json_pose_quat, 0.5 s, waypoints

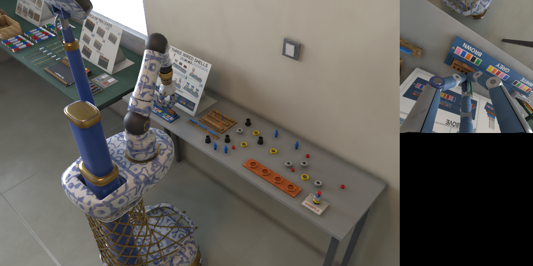R 427 230 844, 0 0 -100, 1 100 0, 1, tips 0 -9 146, 7 4 146, -8 4 146. Base. Camera -624 -1099 2099, 52 55 -66, 70 -72 -4
{"arm": {"position": [0.427, 0.230, 0.844], "rotation": [0.001, 0.005, 1.000, 0.000], "gripper": 0.001, "thumb": [0.000, -0.009, 0.146], "index": [0.007, 0.004, 0.146], "middle": [-0.008, 0.004, 0.146]}, "base": [0.000, 0.000, 0.000]}

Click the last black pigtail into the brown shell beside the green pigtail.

{"arm": {"position": [0.427, 0.230, 0.841], "rotation": [0.000, 0.005, 1.000, -0.001], "gripper": 0.010, "thumb": [0.000, -0.013, 0.146], "index": [0.012, 0.007, 0.146], "middle": [-0.012, 0.007, 0.146]}}
